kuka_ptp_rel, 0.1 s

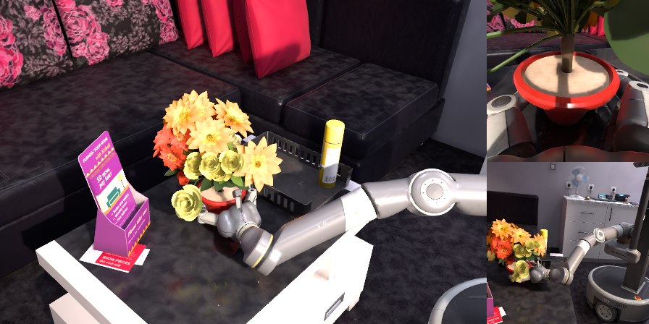R joints -75 87 40 37 77 -91 51, 355 844 516, 92 34 -17, 35 -94 0, 93, tips 0 -62 176, 30 63 178, 0 54 178, -30 50 178. Torso joints 327. Camera -694 863 1325, 84 -6 -54, -5 -100 3

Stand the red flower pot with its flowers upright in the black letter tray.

PTP_REL {A1 0.14, A2 -0.38, A3 0.08, A4 0.39, A5 0.10, A6 -0.15, A7 -0.02}
GRIP(78.4)
